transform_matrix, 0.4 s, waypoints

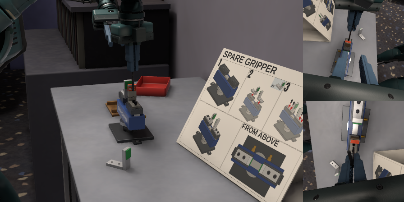R 451 34 219, 1 0 -100, 95 32 1, 5. L 435 173 264, 0 -81 -58, -100 1 0, 26. Base. Camera 144 -1207 541, 27 91 -31, 96 -28 0
right matrix: -0.323 0.946 0.007 0.451 0.946 0.323 -0.002 0.034 -0.004 0.006 -1.000 0.219; gripper: 0.005
left matrix: -0.007 -1.000 -0.001 0.435 -0.580 0.005 -0.815 0.173 0.815 -0.005 -0.580 0.264; gripper: 0.026
base: 0.000 0.000 0.000

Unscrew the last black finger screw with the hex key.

right matrix: -0.323 0.947 0.007 0.451 0.947 0.323 -0.001 0.032 -0.004 0.006 -1.000 0.194; gripper: 0.000
